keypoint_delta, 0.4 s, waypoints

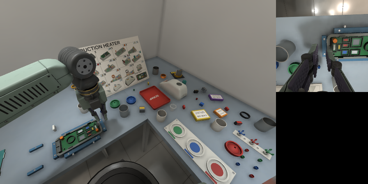R -159 375 252, 0 100 0, -85 0 -53, 17. Base. Camera 467, 0 68 73, 100 0 0

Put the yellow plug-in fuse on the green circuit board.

R587489620504500496498500506 B500500500
